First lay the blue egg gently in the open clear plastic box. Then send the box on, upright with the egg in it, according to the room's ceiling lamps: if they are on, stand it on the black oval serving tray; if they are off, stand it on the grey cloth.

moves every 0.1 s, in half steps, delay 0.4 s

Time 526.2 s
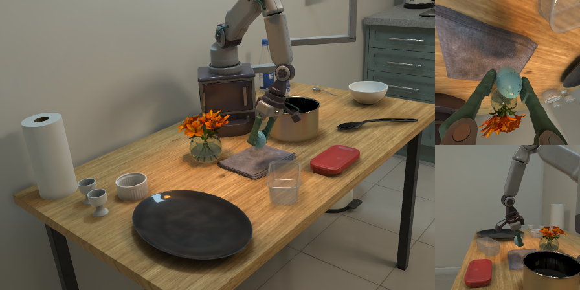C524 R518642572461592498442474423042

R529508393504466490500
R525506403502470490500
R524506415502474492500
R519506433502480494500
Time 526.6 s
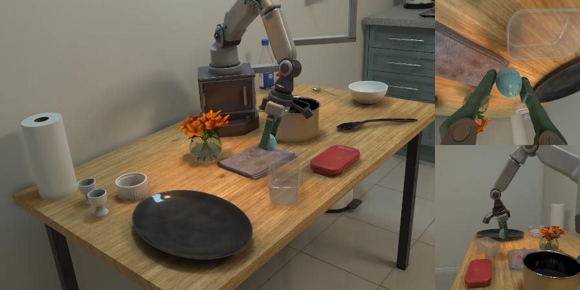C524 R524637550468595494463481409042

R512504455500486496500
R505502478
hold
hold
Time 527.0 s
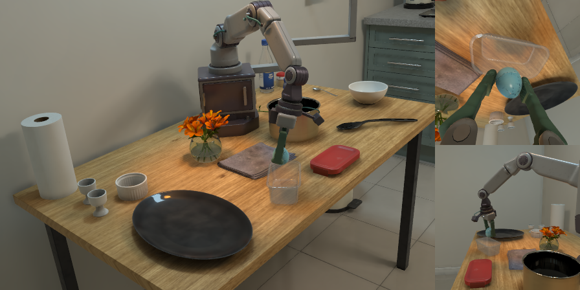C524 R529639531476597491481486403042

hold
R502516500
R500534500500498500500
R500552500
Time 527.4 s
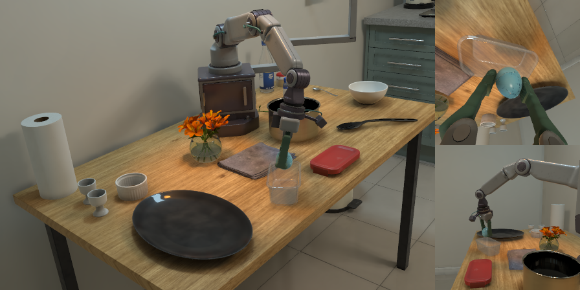C524 R530639527478597490485486402042

R500558500
R500554500
R500544500
R500532500
R500522500
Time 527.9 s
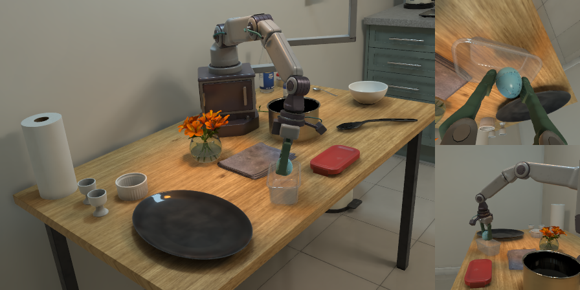C524 R530645527478597490486486402042

R500518498
R500516500
hold
R500502500
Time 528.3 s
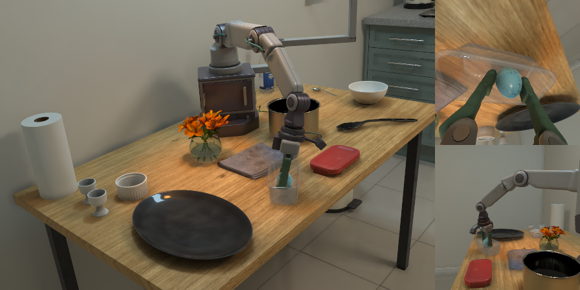C524 R530655527478597490486486402042

hold
hold
R500502500500500500511
hold
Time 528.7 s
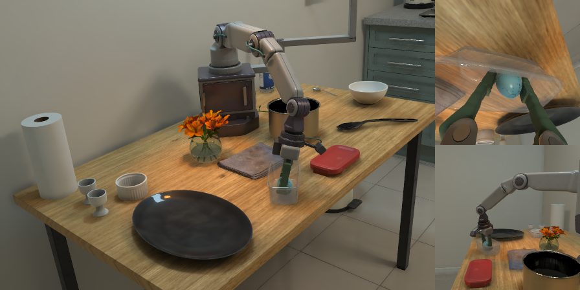C524 R530658527478597490486486402042

hold
hold
R500488500500500502500
R500470500500500504500
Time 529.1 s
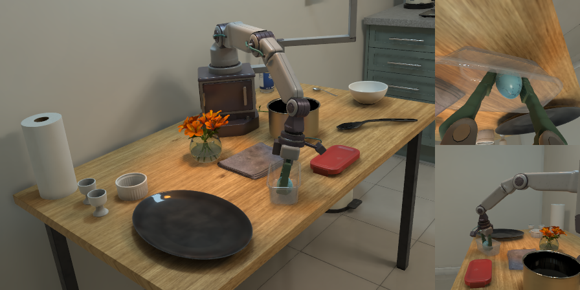C524 R530658527478597490486486402047

R500448500498500506500
R500430504496500508500
R509432524496498510479
R523454555496500510500
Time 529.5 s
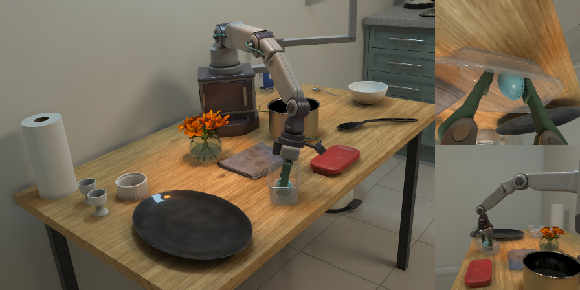C524 R530658527477597490486486402053

R530480575498500510500
R532496581498500510500
R529504573498500510500
R523506559498500508500
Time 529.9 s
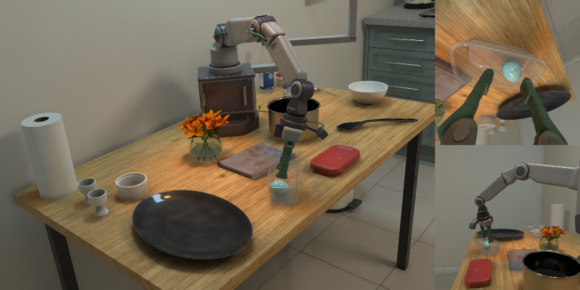C524 R531645529472595487487483402053

R514506539
R507502518
hold
R500500500
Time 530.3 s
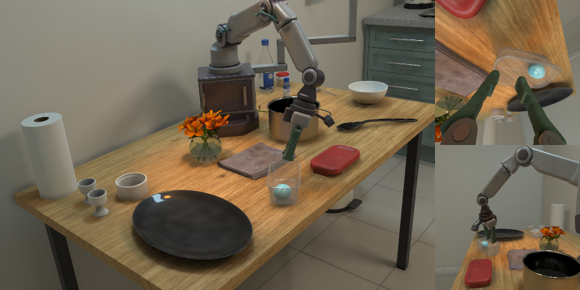C524 R537643545465593485489480403032

hold
R496510498
R490528494
R484544491500502502500
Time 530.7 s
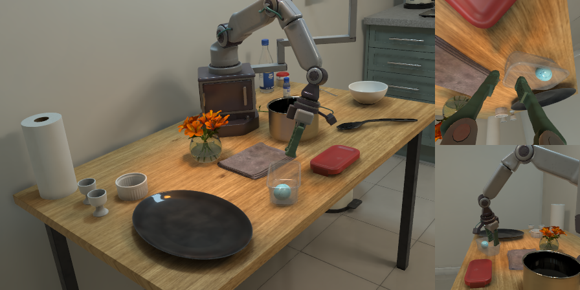C524 R539643550464592484489479403032

R481552489
R483550489
R486538493
R490524496
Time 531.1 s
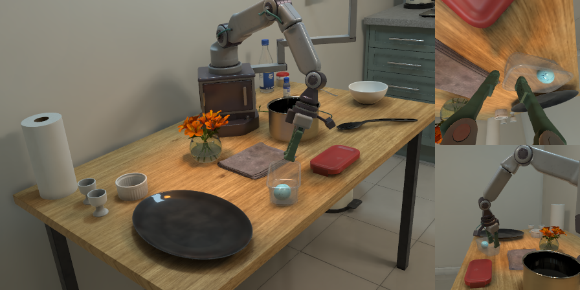C524 R538647549463592485489480403032

hold
R500502498
hold
R500500500500500498468
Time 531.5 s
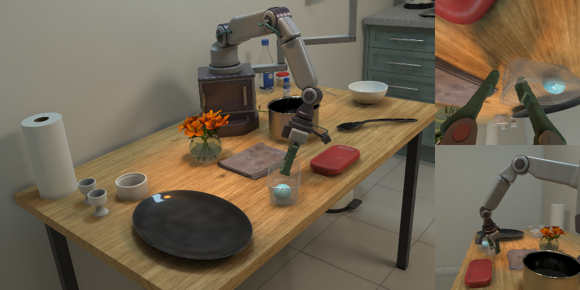C524 R534657547463592485488480403032

hold
hold
hold
hold
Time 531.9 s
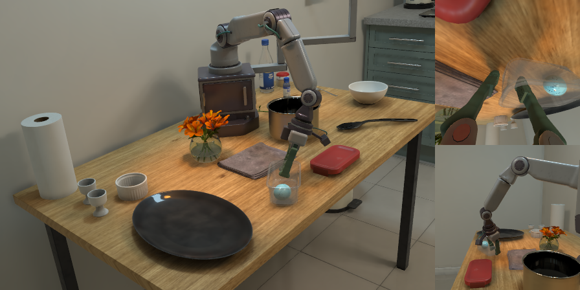C524 R534657547463592485488479403032

hold
R500494500
R500480500
R500466500
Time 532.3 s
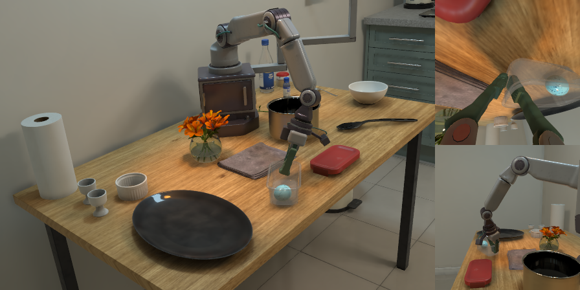C524 R534657547464592485488480403002

R500456500
R500454498
R500458498
R500470500
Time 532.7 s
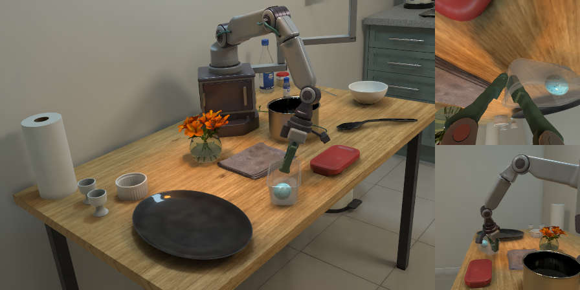C524 R534655547464592485488480403002

hold
hold
hold
R483498489498496502500
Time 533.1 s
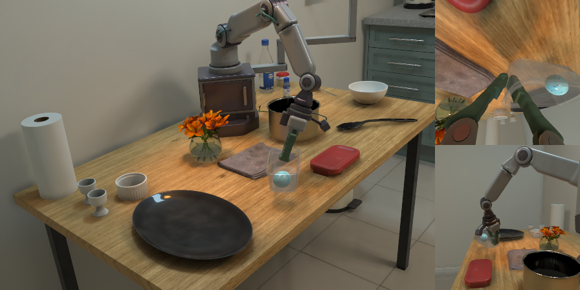C524 R534646547464592485488480403002

R463498480498492500500
R442498469498488500500
R426498461498486500500
R414498452498482500500
R405496448498480500500
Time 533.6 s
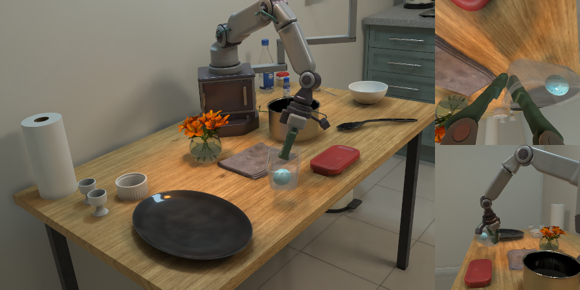C524 R533645546463592485490480403002

R403496446498478500500
R401498445498478500500
R401498445498480500500
R401496445498480500500
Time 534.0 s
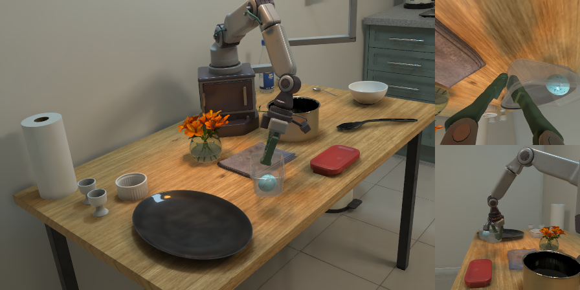C524 R518645538465592481500479402002

R401496445496478500500
R401498447496478500500
R401496445498478500500
R403500446498478500500
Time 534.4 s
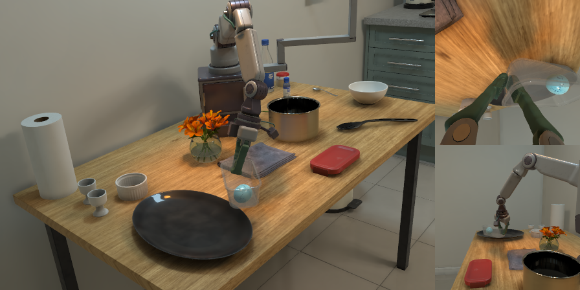C524 R496645527469592476515480403002

R420518456496480500500
R438536465496480500500
R467544480498486500500
R490544490498492500500
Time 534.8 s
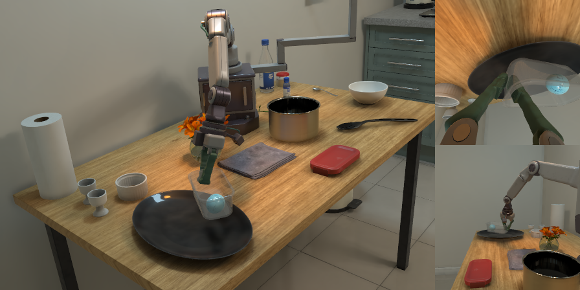C524 R475644516474592471531479407002

R500536498
R502524500
R502512500
hold
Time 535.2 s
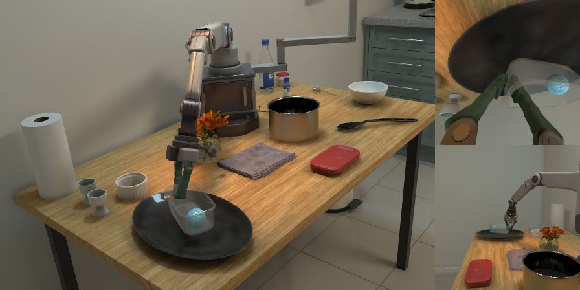C524 R461650508478592467543479412002

hold
R502502500502498500520
hold
hold
